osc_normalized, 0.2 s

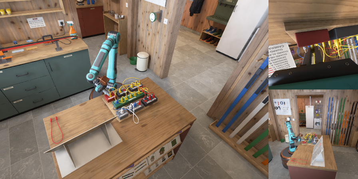R 499 -38 74, 68 64 -37, -69 73 0, 11. Base. Camera 1442 -66 979, -71 20 -67, 23 97 4

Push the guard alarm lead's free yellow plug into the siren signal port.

[0.000, 0.000, 0.000, 0.004, -0.005, 0.000, 0.57, 0.000, 0.000, 0.000]
